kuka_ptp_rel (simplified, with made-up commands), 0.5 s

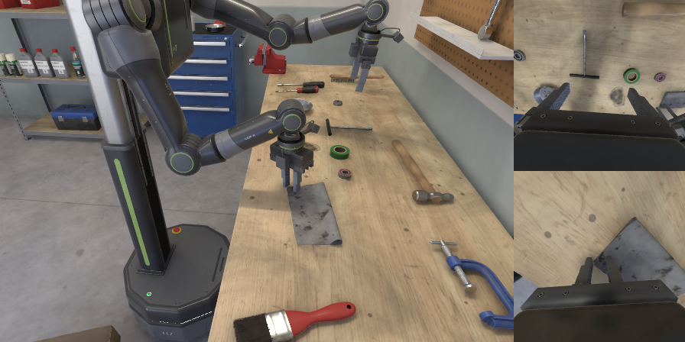R joints 16 3 101 4 -113 -47, 484 -225 13, 7 1 -100, 79 -61 5, 26. L joints 70 1 43 11 -114 17, 679 103 202, -9 0 -100, 0 -100 0, 110. Torso joints 842. Camera 462 -931 543, -9 82 -57, 99 10 0

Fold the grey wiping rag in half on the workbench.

R: PTP_REL {A1 0.03, A2 -0.05, A3 0.00, A4 -0.04, A5 -0.06, A6 -0.01}
R: GRIP(12.9)
L: PTP_REL {A1 -0.02, A2 0.00, A3 0.07, A4 0.00, A5 -0.04, A6 0.01}
